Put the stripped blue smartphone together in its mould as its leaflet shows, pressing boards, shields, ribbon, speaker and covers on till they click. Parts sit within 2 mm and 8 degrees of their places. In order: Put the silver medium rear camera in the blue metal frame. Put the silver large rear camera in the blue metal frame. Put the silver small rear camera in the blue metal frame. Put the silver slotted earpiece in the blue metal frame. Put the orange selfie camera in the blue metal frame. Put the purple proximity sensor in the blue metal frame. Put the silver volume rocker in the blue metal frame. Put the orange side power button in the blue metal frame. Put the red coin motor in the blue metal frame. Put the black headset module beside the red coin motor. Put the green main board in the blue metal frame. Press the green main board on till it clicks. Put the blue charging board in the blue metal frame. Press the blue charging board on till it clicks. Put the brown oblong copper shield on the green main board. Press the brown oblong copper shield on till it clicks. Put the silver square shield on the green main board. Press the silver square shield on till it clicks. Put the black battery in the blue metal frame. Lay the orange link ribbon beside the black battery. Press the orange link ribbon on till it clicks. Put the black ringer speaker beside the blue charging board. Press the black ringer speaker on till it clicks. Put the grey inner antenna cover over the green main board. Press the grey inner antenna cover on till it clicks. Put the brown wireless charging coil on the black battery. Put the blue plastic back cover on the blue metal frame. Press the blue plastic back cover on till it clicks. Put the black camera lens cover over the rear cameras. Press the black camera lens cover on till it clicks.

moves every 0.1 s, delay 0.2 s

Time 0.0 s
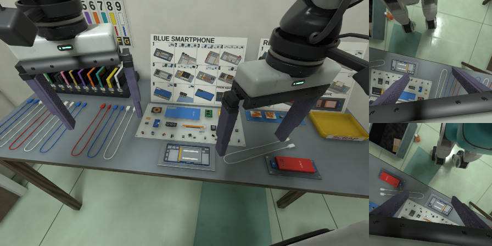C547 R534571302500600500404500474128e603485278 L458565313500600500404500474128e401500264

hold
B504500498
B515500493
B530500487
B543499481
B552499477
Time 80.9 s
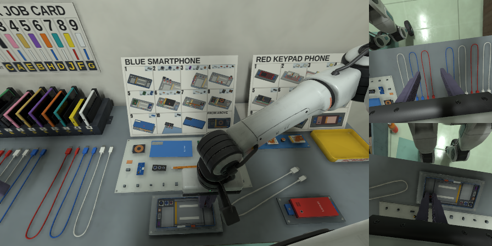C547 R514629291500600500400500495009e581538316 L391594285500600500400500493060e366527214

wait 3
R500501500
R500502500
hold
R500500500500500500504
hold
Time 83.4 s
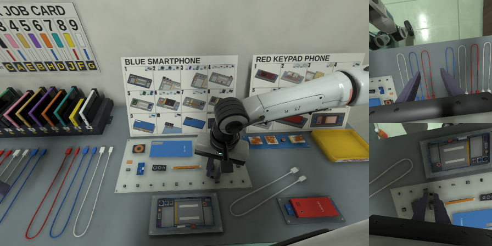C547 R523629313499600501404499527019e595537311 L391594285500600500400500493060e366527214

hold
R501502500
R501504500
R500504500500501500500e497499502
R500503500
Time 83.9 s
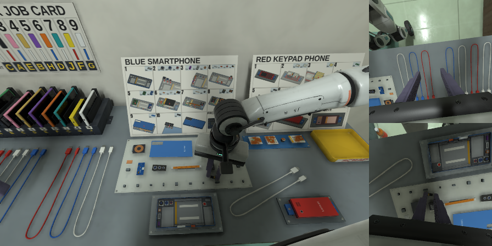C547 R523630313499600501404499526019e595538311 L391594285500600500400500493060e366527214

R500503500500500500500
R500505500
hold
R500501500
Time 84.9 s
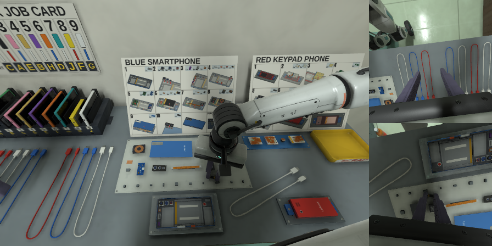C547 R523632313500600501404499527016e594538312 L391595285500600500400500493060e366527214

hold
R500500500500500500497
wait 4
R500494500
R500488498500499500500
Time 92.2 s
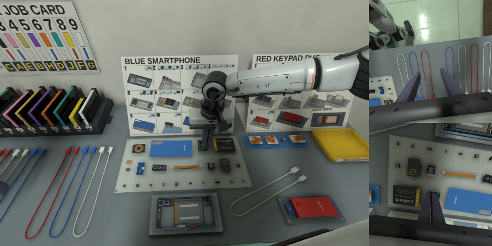C547 R518628339500600500400500495003e585536315 L391594285500600500400500493060e366527214

R480494458
R478497454e484494505
R478498454e480495506
R478498454 Le500499499
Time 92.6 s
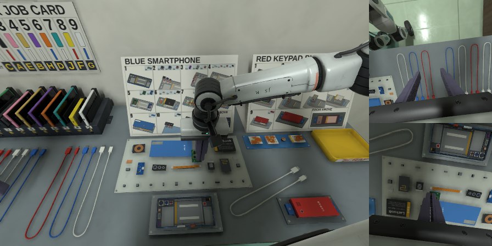C547 R510626322500600501400500495003e582535316 L391594286500600500400500493060e366527214

R478500453
R478500453e469503505
R477500454e466500505
R479502455499499500500
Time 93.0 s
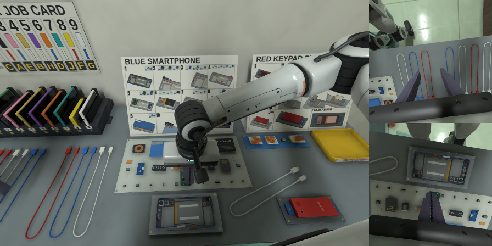C547 R501625302500600501400500495003e570534319 L391594286500600500400500493060e367526214

R480503457
R484505465
R488506475
R493506487
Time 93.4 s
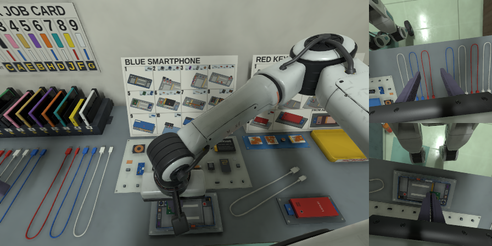C547 R493627284500600501400500495003e555538319 L391594285500600500400500493060e367526214

R498506496
hold
hold
hold
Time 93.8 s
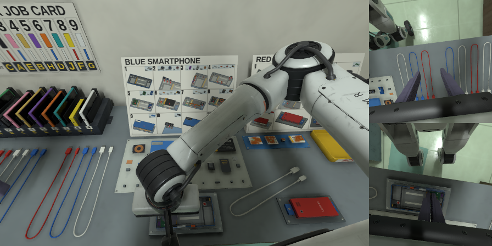C547 R491629280500600500400500495003e551539319 L391594285500600500400500493060e367527214

R500502500
R500504500
hold
R500501500500500500509
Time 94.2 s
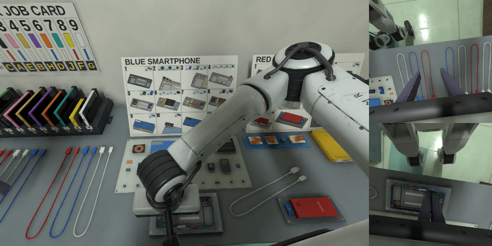C547 R491630280500600500400500495003e551540319 L391594285500600500400500493060e367527214

hold
hold
hold
hold
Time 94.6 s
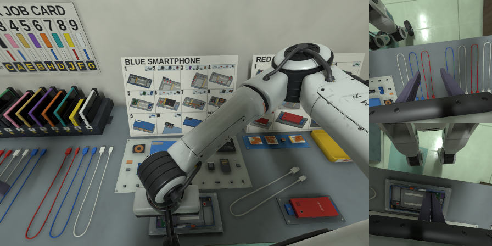C547 R491630280500600500400500495005e551540319 L391594285500600500400500493060e367527214

hold
hold
hold
R500498500
R500497500
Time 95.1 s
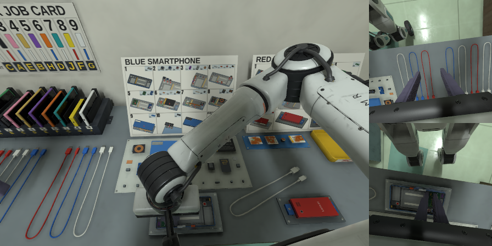C547 R491630280500600500400500495012e551540319 L391594285500600500400500493060e367527214

hold
R499499501500500500488
R494500506
R489500510
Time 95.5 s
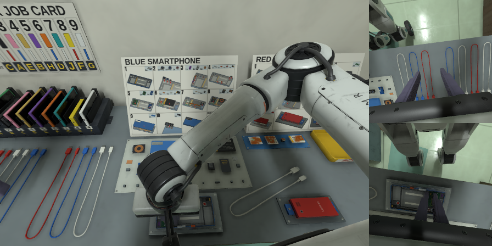C547 R491629280500600500400500495012e551540319 L391594285500600500400500493060e367527214

R492500507
hold
R500502500
R500504500
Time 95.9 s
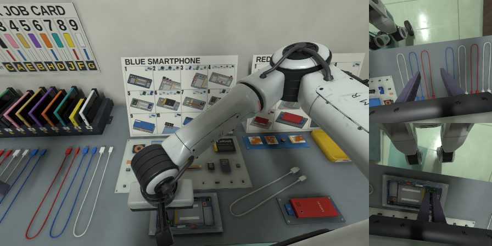C547 R488629283500600500400500495000e550540319 L391594285500600500400500493060e367527214

R500506500
R500507500
R500510500
R500512500
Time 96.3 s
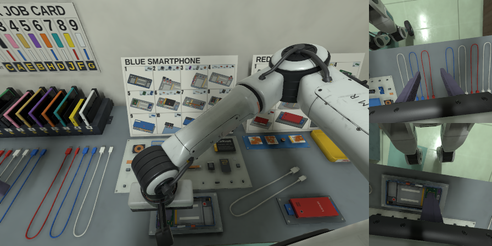C546 R488630283500600500400500495000e550541319 L391594286500600500400500493060e366527214

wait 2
R500508500
R500506500
R500504500
R500502500
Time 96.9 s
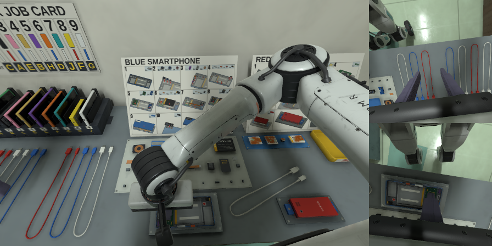C546 R488631283500600500400500495000e550541319 L391594286500600500400500493060e366527214

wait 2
R500496500
R499490501
R492489510
R484492519500500500512
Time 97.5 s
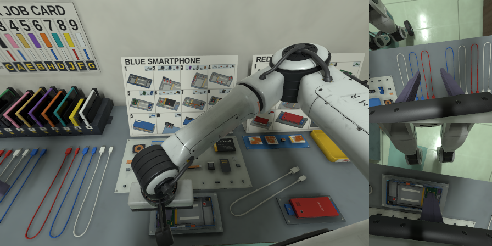C547 R488628283500600500400500495000e550539319 L391594285500600500400500493060e367526214

R477496529
R472497535
R470499537
R469500538
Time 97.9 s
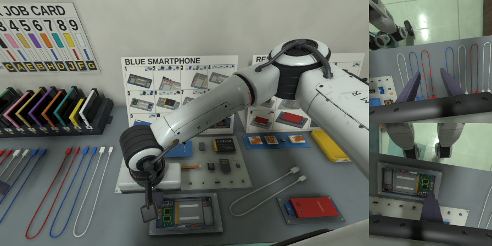C547 R478626295500600500400500495012e547539319 L391594285500600500400500493060e367526214

R470502537
R472503535
R477504529
R483505521
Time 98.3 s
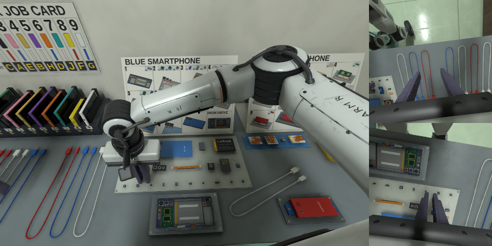C547 R465626311500600499400500495012e538541316 L391594285500600500400500493060e367526214

R491505511
R497505504
hold
hold
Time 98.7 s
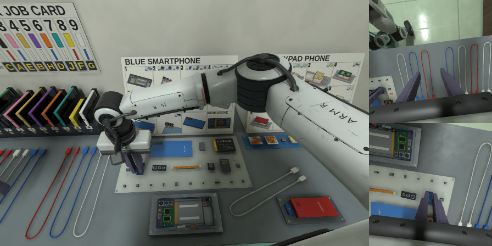C547 R461628317500600500400500495012e534543315 L391594285500600500400500493060e367526214

hold
hold
R500502500
R500504500
R500505500
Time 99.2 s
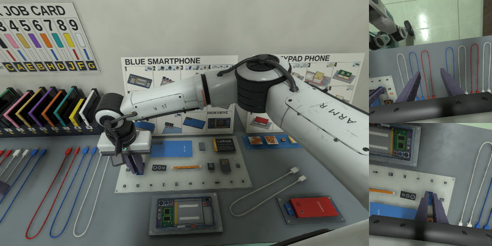C547 R461629317500600500400500495012e534543315 L391594285500600500400500493060e367527214

R500504500
hold
hold
R500500500500500500497
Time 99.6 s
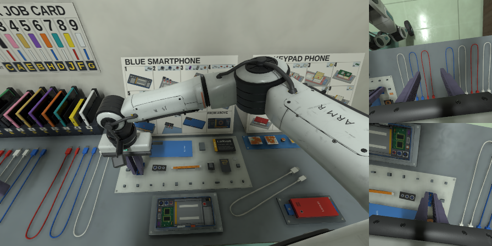C547 R461631317500600500400500495012e534544315 L391594285500600500400500493060e367527214

hold
hold
hold
R500500500500500500497
hold
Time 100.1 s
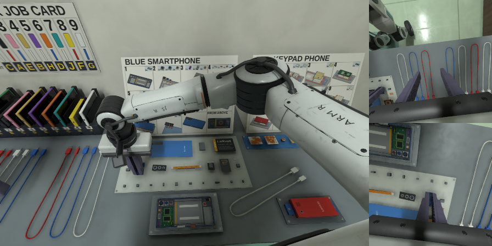C547 R461631317500600500400500495008e534544315 L391594285500600500400500493060e367527214

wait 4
R500498500
R502495499
R510491493
R520490486
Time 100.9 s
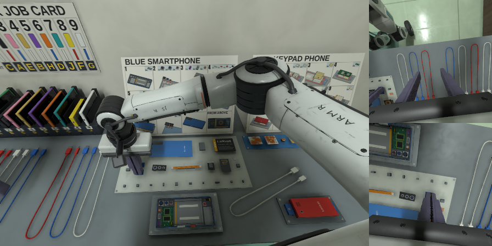C547 R461630317500600500400500495003e534544315 L391594285500600500400500493060e367527214

R530492480e528488508
R538495475e533487508
R542497472
R542498472
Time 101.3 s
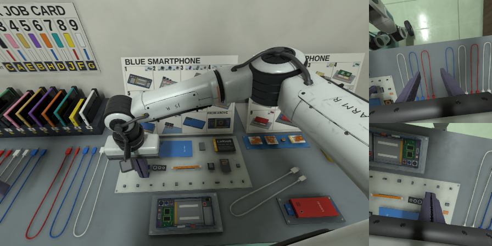C547 R471626310499600501400499495003e545539318 L391594286500600500400500493060e367527214

R542499473
R542500472
R542500472
R542501472
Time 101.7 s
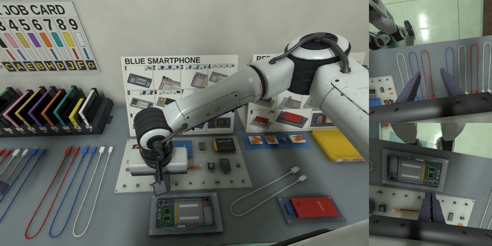C547 R489625298499600501400499495003e560536320 L391594286500600500400500493060e367526214

R541503473
R538504474
R531505479
R522506485
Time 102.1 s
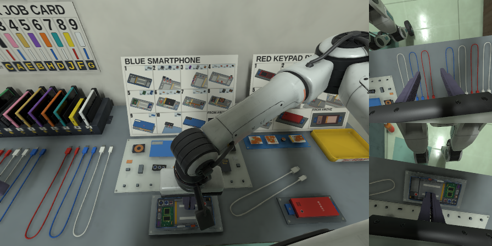C547 R507626286499600501400499495003e573536318 L391594285500600500400500493060e367526214

R512506492
R504506497
hold
hold
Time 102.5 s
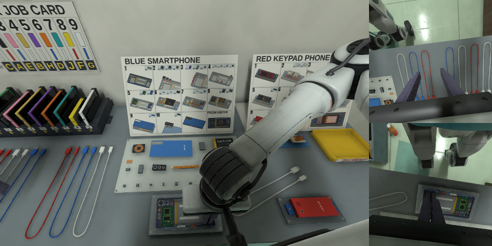C547 R515628281499600500400499495003e577538318 L391594285500600500400500493060e367526214

hold
R500501501
R501502501
R501503501
hold
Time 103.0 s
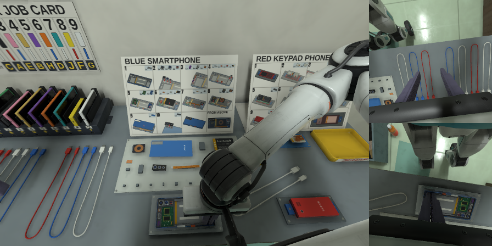C547 R515629281500600500400500495003e577538318 L391594285500600500400500493060e367526214

R500501500
R500501500500500500509
hold
R500500500
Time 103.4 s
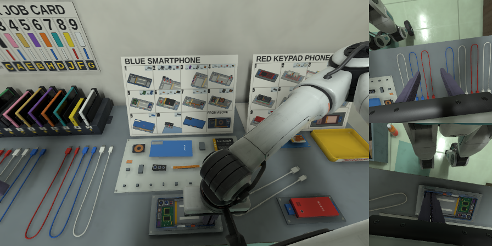C547 R515629281500600500400500495003e577539318 L391594285500600500400500493060e367526214

hold
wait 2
R500498500
R500497500
hold
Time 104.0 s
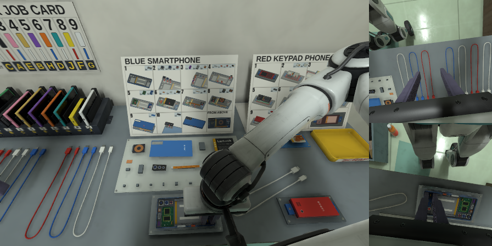C547 R515630281500600500400500495012e577539318 L391594285500600500400500493060e367526214

R500500501500500500488
R502500506
R504500510
R503500509
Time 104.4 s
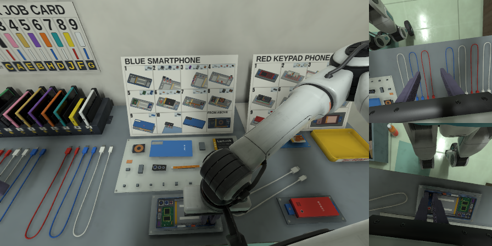C547 R515629281500600500400500495012e578538317 L391594285500600500400500493060e367526214

hold
R500502501
R500504499
R500506499
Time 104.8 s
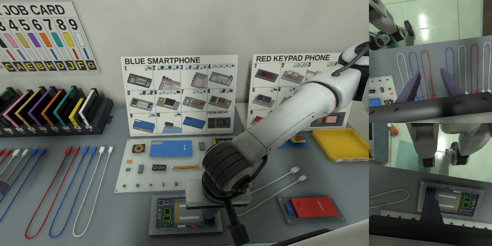C547 R516629284500600500400500495000e580538317 L391594285500600500400500493060e367526214

R500507500
R500510500e499503501
R500512500e496503501
Re497507500
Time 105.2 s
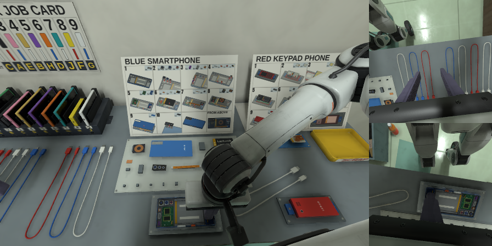C546 R516630284500600500400500495000e579539317 L391594286500600500400500493060e367526215

hold
R501508500
R501506500
R501504500
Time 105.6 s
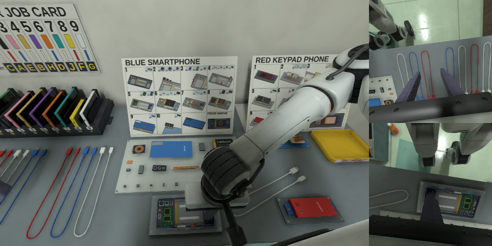C546 R516631284500600501400500495000e579539317 L391595286500600500400500493060e366527215

R501502500
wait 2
R500496500
R499490500500501500500
R493490504500508500500
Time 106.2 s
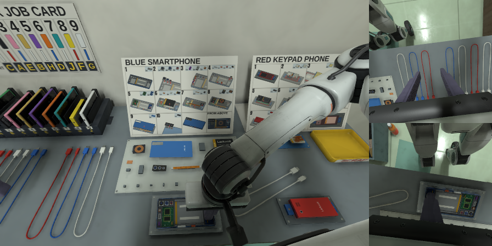C546 R516631284500600500400500495000e580539317 L391595286500600500400500493060e367527214

R486494509500514500518
R479497514500517500500
R475498517500518500500
R473498518500518500500e479500505
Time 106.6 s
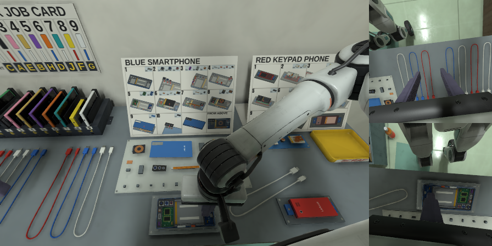C547 R512627287500600500400500509000e576538318 L391595286500600500400500493060e367527214

R472498518500517500500e478500504
R472499518501517501500e479500503
R472499518501518501500
R473499518500518500500
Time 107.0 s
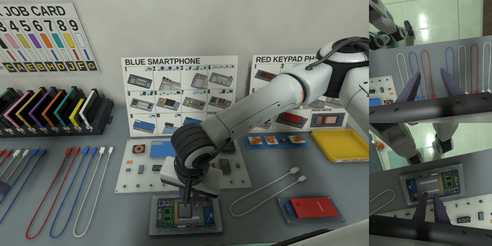C547 R502626293500600500405500532018e569538319 L391594285500600500400500493060e367527214

R473500518500517500500
R472500518501517501500
R472500518501518501500
R473500518500518501500
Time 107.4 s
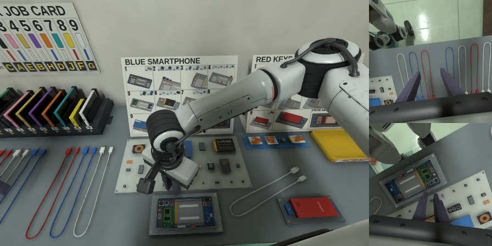C547 R488626302501600500419500559018e557539319 L391594285500600500400500493060e367527214

R473501518500517500500
R472501518501517500500
R472500518501517501500
R473500518501517501500
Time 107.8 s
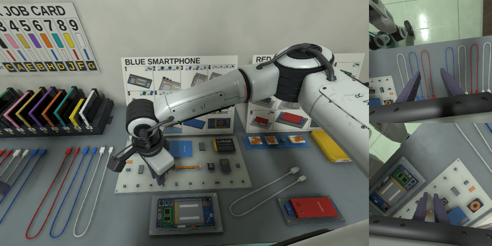C547 R478626309501600500435500576018e550541319 L391594285500600500400500493060e366527214

R473501518500518500500
R472501518500518500500
R472501518501517501500
R473502517501517501500
